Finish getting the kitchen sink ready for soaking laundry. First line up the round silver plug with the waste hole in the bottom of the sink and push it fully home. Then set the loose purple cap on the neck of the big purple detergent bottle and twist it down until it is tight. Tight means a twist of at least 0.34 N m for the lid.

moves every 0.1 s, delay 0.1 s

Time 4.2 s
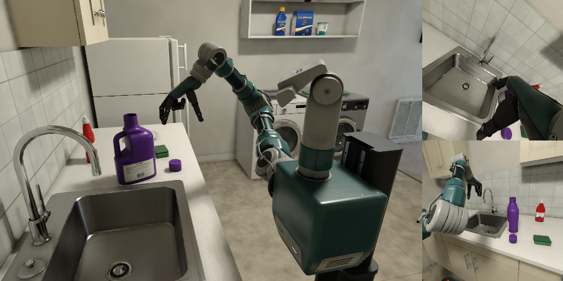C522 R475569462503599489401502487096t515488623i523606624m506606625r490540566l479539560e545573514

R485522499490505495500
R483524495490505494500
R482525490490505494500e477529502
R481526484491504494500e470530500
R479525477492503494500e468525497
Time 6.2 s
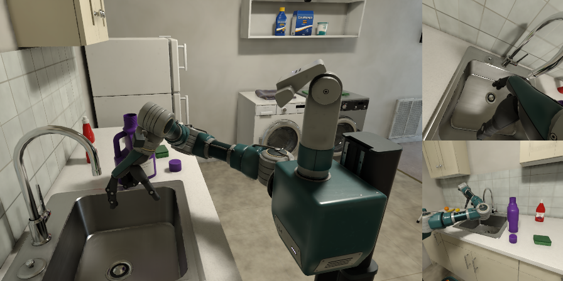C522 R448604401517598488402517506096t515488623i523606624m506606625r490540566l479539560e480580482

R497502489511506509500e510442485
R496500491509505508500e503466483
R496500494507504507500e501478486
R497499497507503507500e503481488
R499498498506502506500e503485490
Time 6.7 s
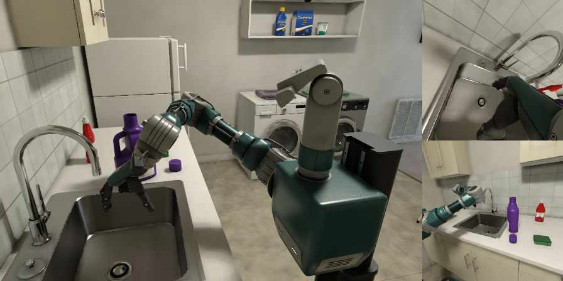C522 R446605398502600504401502516096t515488623i523606624m506606625r490540566l479539560e483559473

R500498498504502505500
R500499499502502503500e502493496
hold
hold
hold
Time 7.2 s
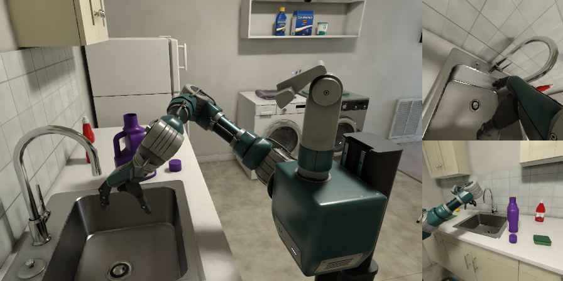C522 R445604398497600509402495518096t515488623i523606624m506606625r490540566l479539560e484555471

hold
hold
R502499498
hold
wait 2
R492503498501500501500t500505501i500492501m500495500
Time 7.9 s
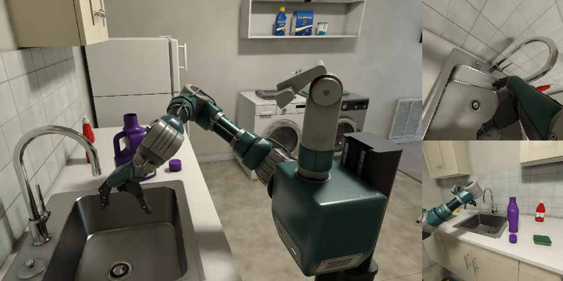C522 R445604397497600509402495518096t515488623i523606624m506606625r490540566l479539560e484555471

R482507496t500510501i500486501m500489500
R471513494t500511501i500486500m500488500
R464515494t500513500i501489500m500488500
R459517493t500512500i501488500m500488500e488510488
R457517493t500512500i500487500m500488500e487510485
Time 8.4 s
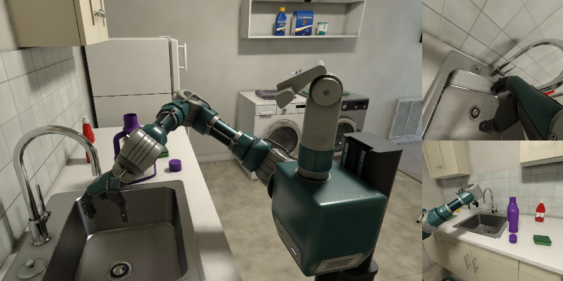C522 R429611395497599510402495518067t515505624i524585625m506589625r490540566l479539560e478559466

R456518492t500513500i500488500m500488500e486513484
R455518492t500511500i500495500m500489500e486515482
R455518492t500504500i500497500m500495500e487515480
R456518492t500502500m500496500e487515478
R456517492500499502500t500499500m500499500e487516476
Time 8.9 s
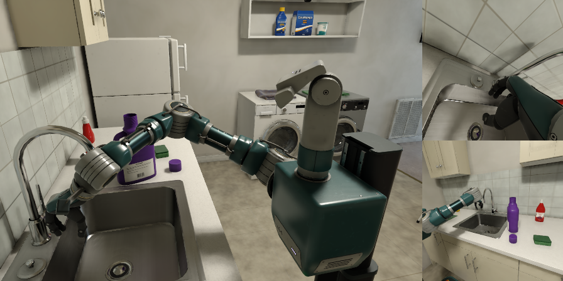C522 R404621391497599510402496518042t515517624i524574625m506575625r490540566l479539560e471566455

R456517493t500506499i500496499m500496499r500500499l500500499e487518474
R459516493t500502500i500499500m500499500r500501500l501500500e488519473
R464514494500500501500t500504500i500498500m500498500e490517473
R472511495t500500501i500502500m500501500
R480508496i500501500
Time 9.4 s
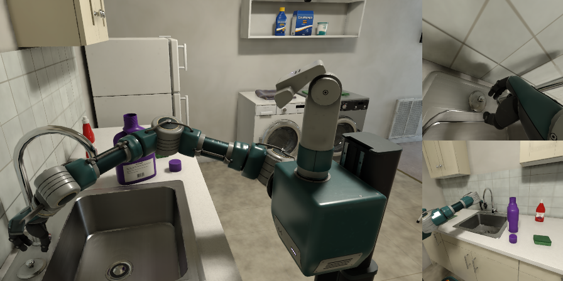C522 R383629389497599510402495518036t515521624i524572625m506572625r490541566l479539560e466575442

R490503497t500499500
hold
hold
hold
R500509500
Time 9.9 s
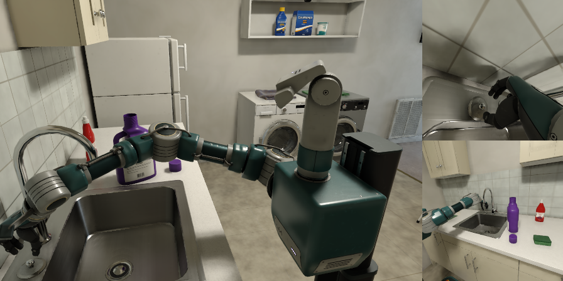C522 R380630388496599510402494518038t515520624i524573625m506573625r490541566l479539560e465576440

R500517500
R500520500500501500500
R501517500
R501515500
R501512500
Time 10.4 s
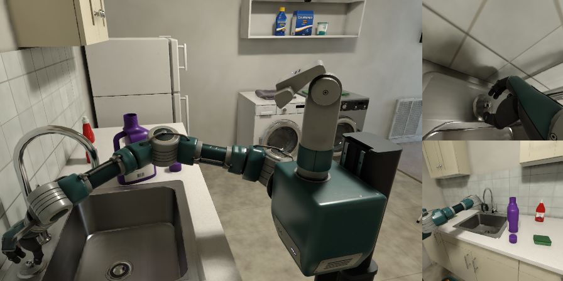C522 R380639388496599510402495518038t515520624i524573625m506573625r490541566l479539560e464581440

R501506500
R502502500
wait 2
Rt500503500i500498500m500498500
Rt500505500i500496500m500496500
Rt500505500i500496500m500496500
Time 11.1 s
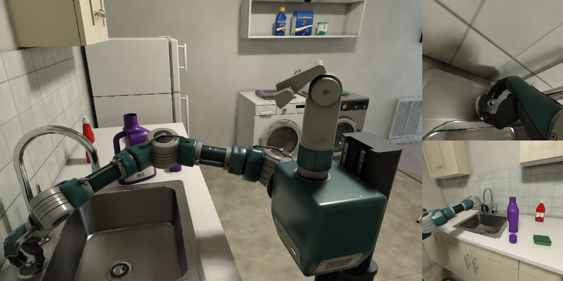C522 R380641389496599510402494518035t515522624i524572625m506572625r490541566l479539560e464582440

Rt500505500i500496500m500496500
Rt500504500i500496500m500496500
Rt500504500i500496500m500496500
Rt500504500i500496500m500496500
Rt500504500i500496500m500496500
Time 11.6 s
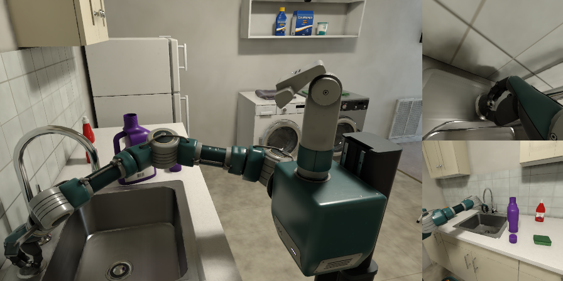C522 R380641389496599510402494518022t516529624i524565625m506566625r490541566l479539560e464582440

Rt499504500i500496500m500496500
Rt499504500i500496500m500496500
Rt499500500i500495500m500496500
Rt500504499i499498500m500499500
Rt501512496i499496498m500496498r500500498l500500498
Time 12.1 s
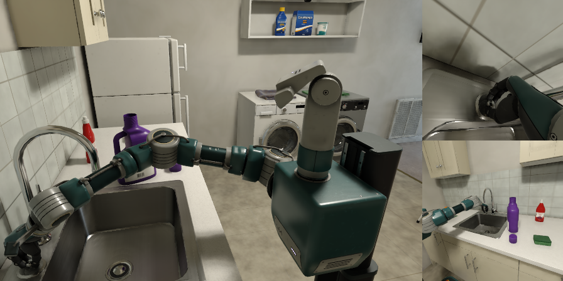C522 R380641389496599510402494518015t515531625i524561626m506561625r490541566l479539560e464582440

Rt502520493i498493497m500494496r500500497l500500497
R501499499t502521493i498491497m500492496
R501494499i498490497m500491496r500500497l501500497
R502489499r500500497
R502484499t502518493l501500498e501491497
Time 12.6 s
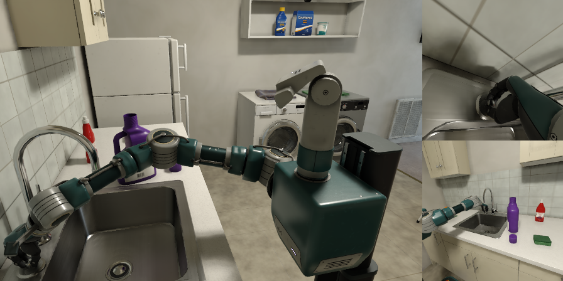C522 R380640388496599510402495518012t515534624i523561625m506561625r490540562l479539556e464581440

R502481499r500500497l500500498
R502480498
R502484498r499500497l500500498
R501490499
R501496499
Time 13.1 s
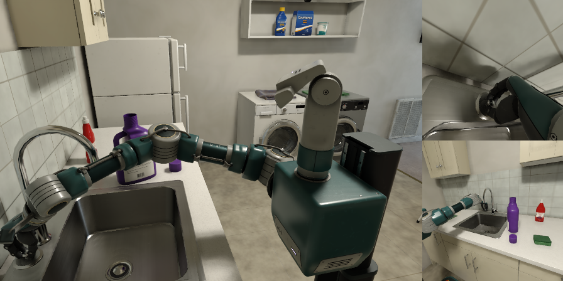C522 R380632388496599510402494518012t515534624i523561625m506561625r490540558l479539553e465577439

Rt502518494r500501498l500501499
hold
R503499500
R512500505r500502499l500501499
R523501511
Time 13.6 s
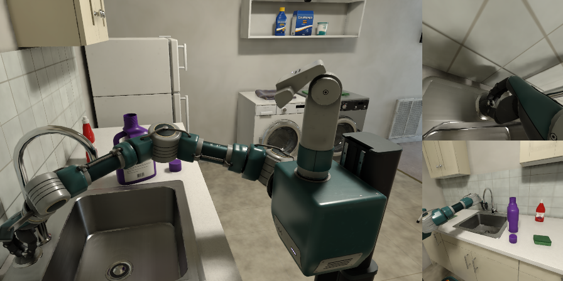C522 R382631389496599510402494518012t515534624i523561625m506561625r490541556l478541551e465576441

R534502518
R542502521e511491540
R547503523e514491541
R549504524e516493541
R549504525
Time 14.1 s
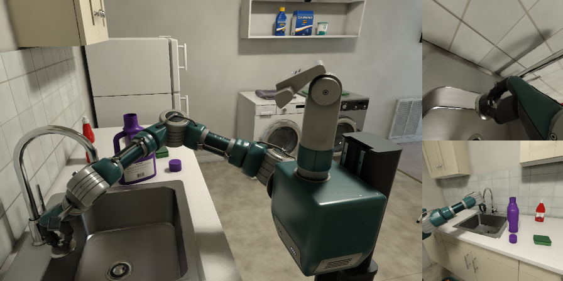C522 R403633400495599510402493518012t515534624i523561625m506561625r490543556l478541551e472572462

R549504525
R547508527
R542515528e519507535
R527526530e516512529
R511537530e513518526
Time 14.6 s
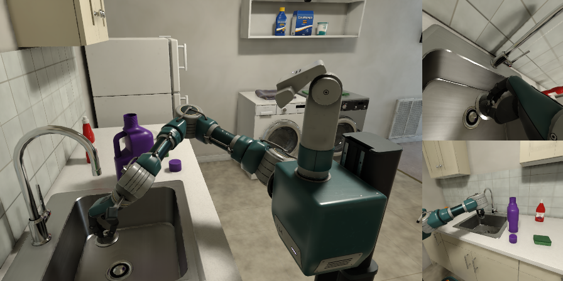C522 R425640415495599510402493518012t515534624i523561625m506561625r490543556l478541551e482575481

R497545528e508523519
R490546524500500499500e504523512
R490546517e499520504
R494544510e496518499
R498536504
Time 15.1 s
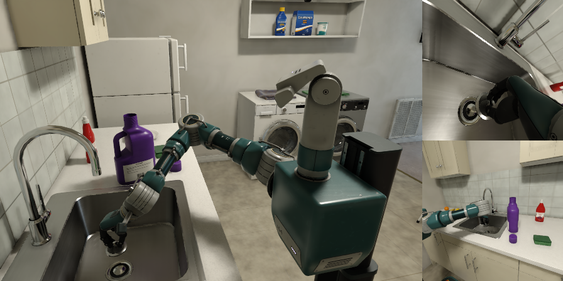C522 R422664426497600509402495518012t515534624i523561625m506561625r490543556l478541551e483586486

R501526501
R502513499
hold
hold
hold
hold
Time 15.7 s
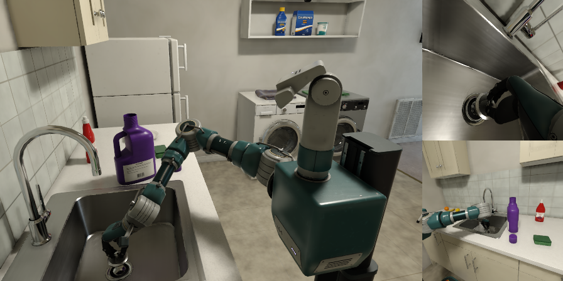C522 R422671426497600509402495518012t515534624i523561625m506561625r490543556l478541551e481589485

R500499500
hold
hold
hold
R501508499t503526489i498486494m499488494l500501500
R502516498t504528488i498485494m499487494
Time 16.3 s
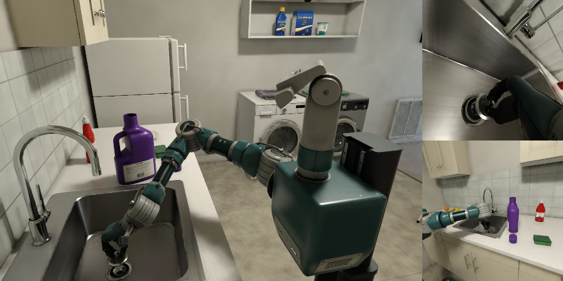C522 R421673426497600509402495518012t515534624i524561625m506561624r490543556l478541551e481590485

R502519498501500501500t504529488i498485494m499486494
R501517498
R501515499e496506495
R501513499e496503495
R502510499e497504496
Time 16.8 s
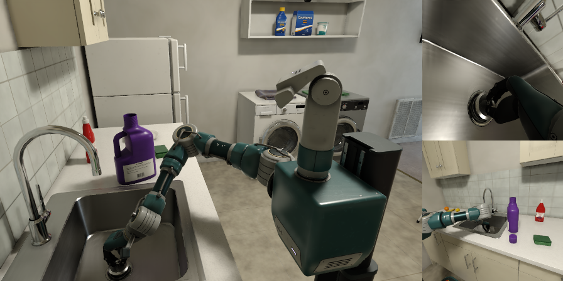C522 R421682426496599510402494518011t515535624i525560625m506560625r490543556l478542551e479593482

R502508500
R502506499
R502506499
R502506499
R502507499e501509501
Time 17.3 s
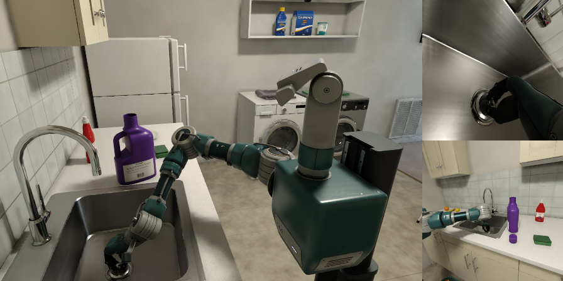C522 R422684426495599510402494519011t515535624i525560625m506560625r490543556l478542551e478595481

hold
hold
Rt504529487
hold
Rt503522491i497490497m500490496
R502504500t501508498i499496499m500496499
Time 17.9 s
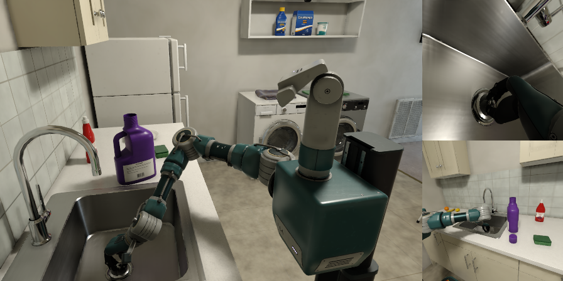C522 R422685426495599510402494519010t515535624i525560625m505561625r490543556l478542551e479597482

R501501500t500499500i500501500m500501500
R501499500t500498500
R501497500t500498500i500502500m500501500
R501495500t500498500i500502500m500502500
R501494499500500500500t500494500i500506500m500506500r500499502l500499501
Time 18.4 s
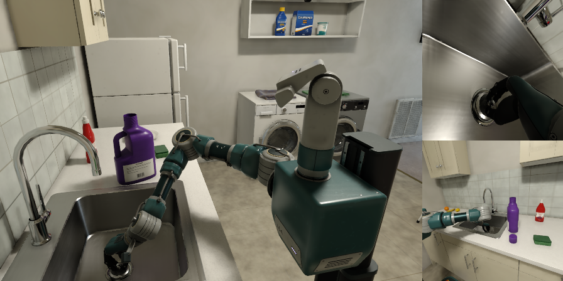C522 R421684426496599510402494518016t514532624i525563625m505563625r490543556l478542551e479596482

R502495499t500488500i500511500m500512500r500497503
R501494499t501484500i499515500m501515500r500498506l501498505
R501486500t501483500i499517500m501517500r500499504l501499503
R502476501t500483500i499517500m501517500r500500503l501499506
R506467506500501500500t500486500i500514500m500513500r500500502e510484512
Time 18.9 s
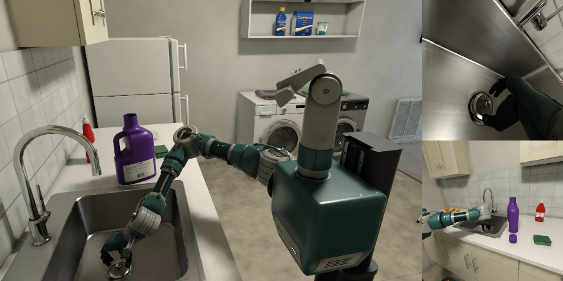C522 R422678426496599510402494518060t515510624i524585625m506585625r490540562l479540556e481594484

R511464513500503500500i500508500m500507500r500500502l500499504
R519465523500506501500r500500502
R525468532500508502500r500500502
R528470536499509501500r500500502
R529470537499509501500
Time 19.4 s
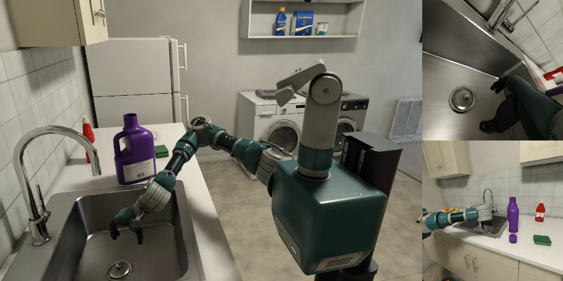C522 R432660439495599509405492529076t515501624i524592625m506592625r490540565l478539560e495588498

R528470536500509501500
R528470536500509501500
R528470536500509501500
R528469536500509501500
R529469536500509501500
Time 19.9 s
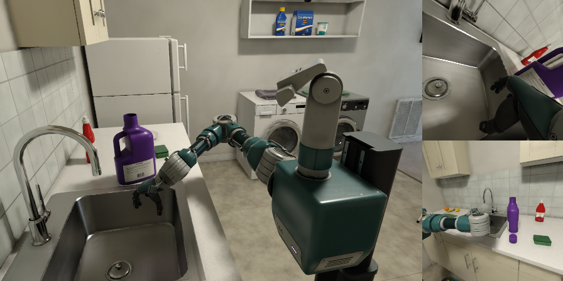C522 R446644459493599509411490544076t515501624i524592625m506592625r490540566l478539560e519593512

R528469537500509501500e548522514
R528470537500510501500e545527510
R527470537500509501500e541527506
R524472539500509501500e538524503
R520475544500509501500e536524501
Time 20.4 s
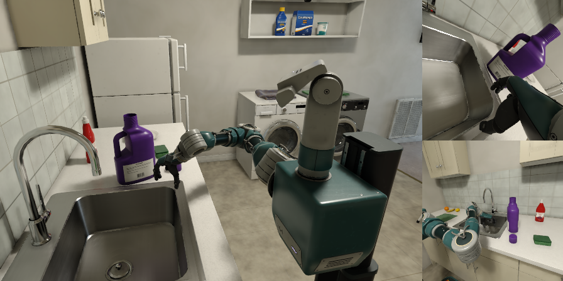C522 R460628479492599510420488559076t515501624i524592625m506592625r490540566l478539560e542605516

R514478548500508501500e530522498
R508483550500507501500e524519497
R501488552500507501500e520514498
R496492553500506501500e514509498
R493495553500505501500e509506498
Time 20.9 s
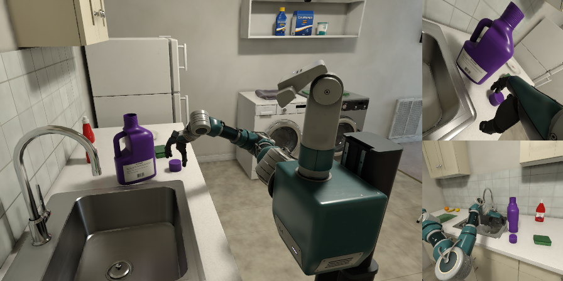C522 R463620506491599510428487569076t515501624i524592625m506592625r490540566l478539560e553614515

R492498551501505501500e506504499
R492507544501504502500e507502499
R494516534501503501500e507505498
R497522519501502501500e510505498
R499522506e510504498
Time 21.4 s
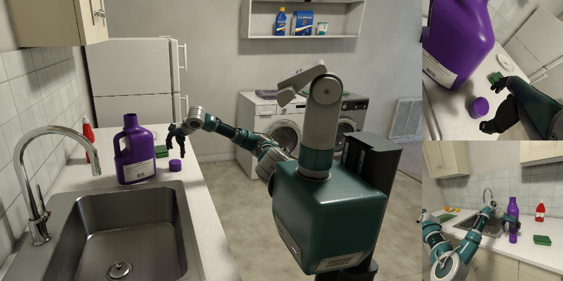C522 R460625527491599510433486573076t515501624i524592625m506592625r490540566l478539560e556616514

R500514499e506505498
Re501502499
hold
hold
hold
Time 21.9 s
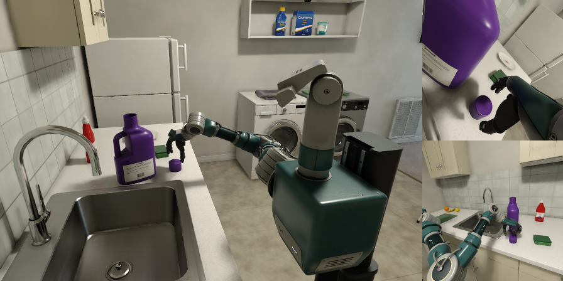C522 R460629527490599511433486573076t515501624i524592625m506592625r490540566l478539560e558616513

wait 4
R498507500
R495514501
R496518501499501500500
R499518500
R501517499500500500500
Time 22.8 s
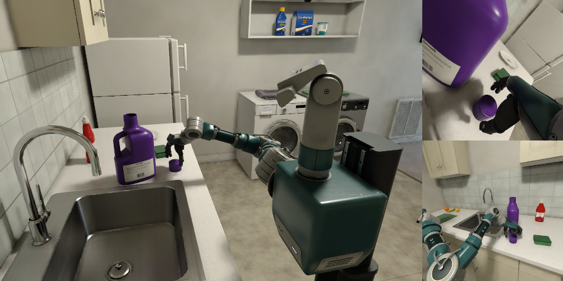C522 R458636528491599510434486574076t515501624i524592625m506592625r490540566l478539560e559616513

R501514499
R501508499
hold
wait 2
Rt500506500i500495500m500495500
hold
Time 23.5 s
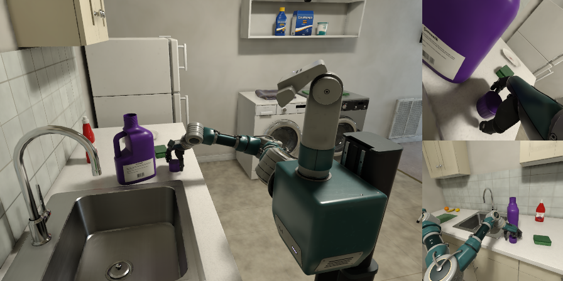C522 R459640528491599510433486573076t515502624i524592625m506592625r490540566l478539560e560617513

Rt500506500i500495500m500495500
Rt500505500i500495500m500495500
Rt500505500i500495500m500495500
Rt500505500i500495500m500495500
Rt500504500i500495500m500495500
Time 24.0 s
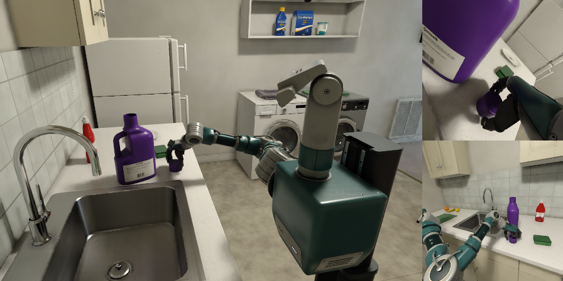C522 R459640528491599510433486573058t515511624i524583625m506583625r490540566l478539560e560617513

Rt500504500i500495500m500495500
Rt500499500i499500500m500499500
Rt500511499i499496499m500496499r500500499l501500499
Rt501523497i499491499m500491498r500500497l501500497
Rt502531494i499486498m500487497
Rt502528494r500500497l501500497
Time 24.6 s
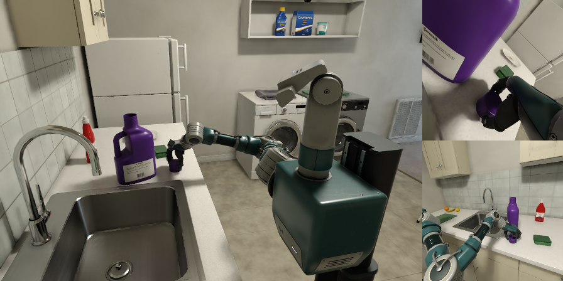C522 R459640528491599510433486573051t515514624i524580625m506580625r490540564l479539558e560617513

Rt502529494i499484498m500484497r500500497l501501497
Rr500500497
Rt502529493m499485496r500500497l500500498
Rr500500497l500500498
R500498499
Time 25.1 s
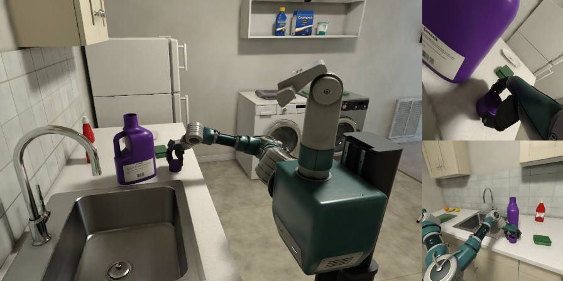C522 R459640528491599510433486573050t515514624i524579625m506579625r491540559l479539554e560617513

R500494499e499498499
R501487499r499501499l500501499e499491499
R501481499e500483500
R501476499e499480501
R500477499r500501499l500501499e498481500
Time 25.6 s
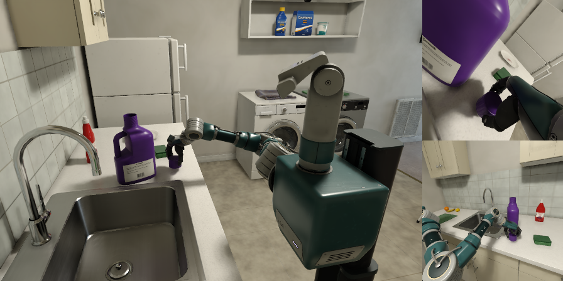C522 R459632528491599510434486573050t515514624i524579625m506579625r490540557l479541552e560611513

R500477499e499480500
R501479499e500479500
R501480499r500502499e500480500
R501481499e500481500
R500481499e500481500
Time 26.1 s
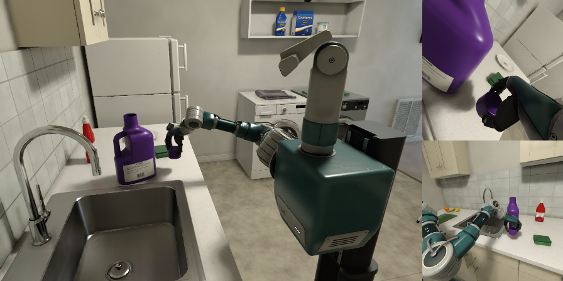C522 R459621528491599510434486573050t515514624i524579625m506579625r490543556l478541551e560600513

R500480499e499480500
R500480499e500480500
R501480499e500481500
R501482499e500482500
R501482498e500483500
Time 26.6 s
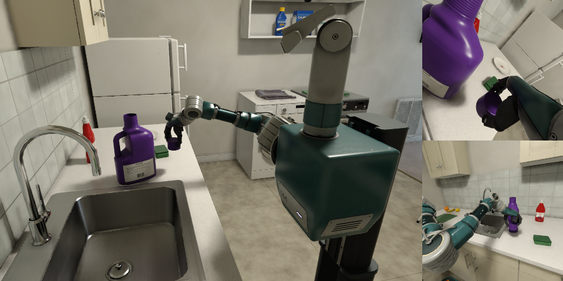C522 R459611528491599510434486573050t515514624i524579625m506579625r490543556l478541551e560590513

R501482498e500483500
R500482499e500483500
R500483499e500483500
R500483499e500483500
R501485499e501484499
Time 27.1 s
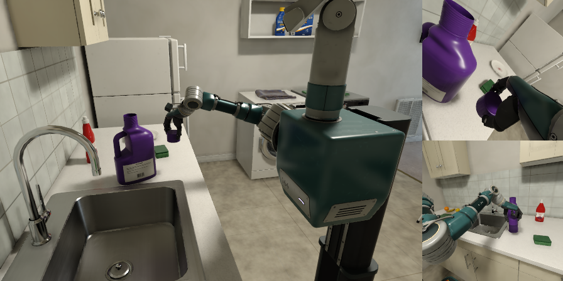C522 R458602528491599510434486573050t515514624i524579625m506579625r490543556l478541551e560581513

R501490499e501486499
hold
hold
hold
hold
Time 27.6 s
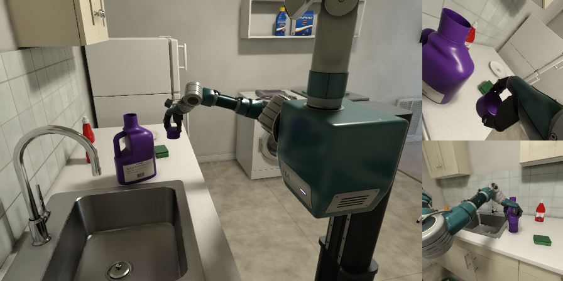C522 R459600528491599510434486573050t515514624i524579625m506579625r490543556l478541551e560577513

hold
R499494498500496501500
R498489497500492501500
R497484497500488502500
R496481497500484503500
R495478497500483504500
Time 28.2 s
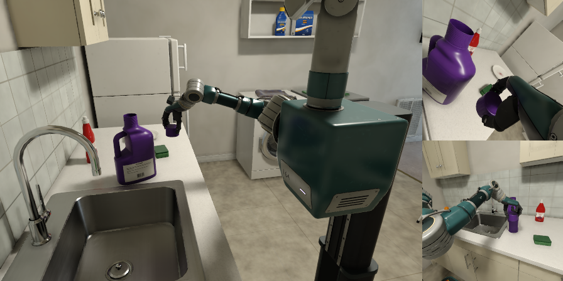C522 R457595527487599509424485564050t515514624i524579625m506579625r490543556l478541551e561578513

R495477497500482504500e499504499
R495477496500482503500e496502500
R494478496500482503500e495502500
R494478496500482503500
R494477497500482504500
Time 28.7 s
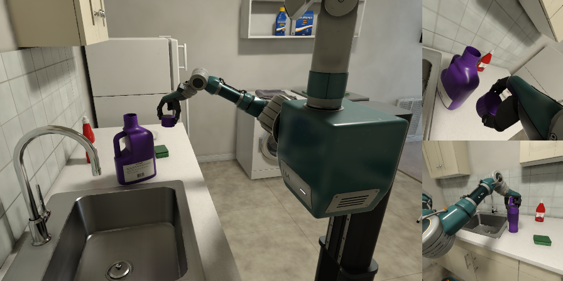C522 R454584526480598503409480536050t515514624i524579625m506579625r490543556l478541551e559578513

R495478497500482504500
R495478496499482503500
R494477496499481503500
R494478496500481503500
R494478496500482504500
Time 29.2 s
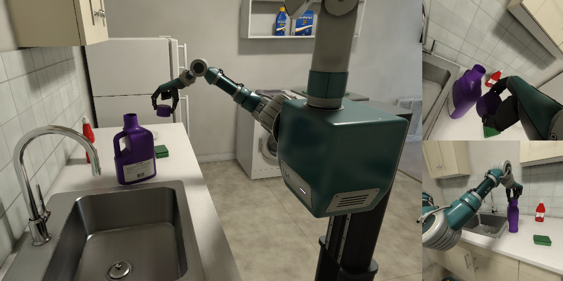C522 R450572524474597495403475503050t515514624i524579625m506579625r490543556l478541551e553575514

R494479496500482503500
R491480495500482503500
R487482492500482503500
R482486489500482504500
R478490487500482504500
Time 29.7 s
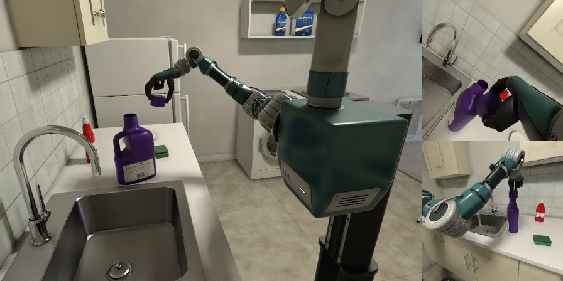C522 R445562522472595486409469471050t515514624i524579625m506579625r490543556l478541551e542567516

R473493485500483503500
R470495484500483503500
R469500482500485503500
R470506483500487503500
R477510486
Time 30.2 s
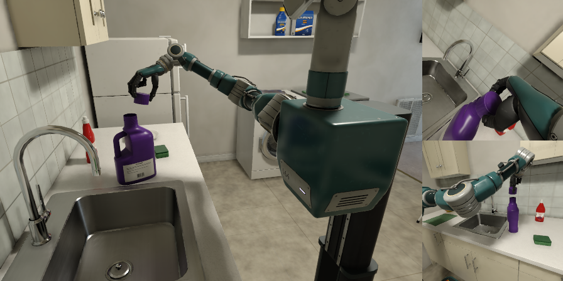C522 R429560514473594477424465445050t515514624i524579625m506579625r490543556l478541551e527554514

R484512489500498501500
R494508494
hold
R502500499
hold
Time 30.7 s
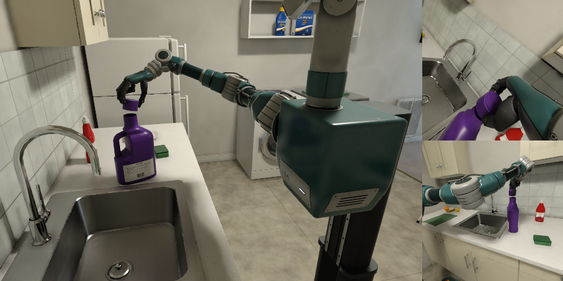C522 R422564510473593476427464442050t515514624i524579625m506579625r490543556l478541551e525553514

hold
R502502501
R503504503500499501500
R503506502
R502506500
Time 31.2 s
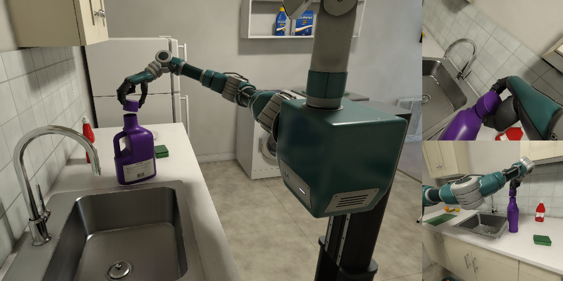C522 R422566511472593476428463442050t515514624i524579625m506579625r490543556l478541551e525553514

R502505499
R502504499
R502504498t501530493i498485498m501486497
R501503498
R500502497
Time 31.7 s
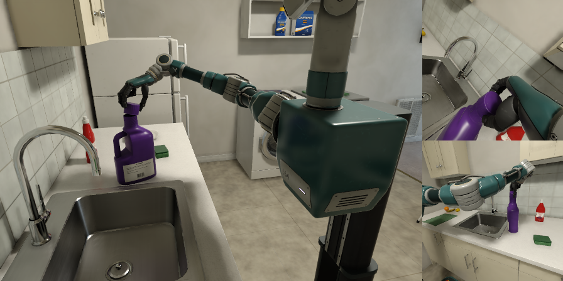C522 R422569511472593476428463442050t515514624i524579625m506580625r490543556l478541551e526554514

R499501496
R499500496
R499500496
R499501496502500497500
R498502496505500494500
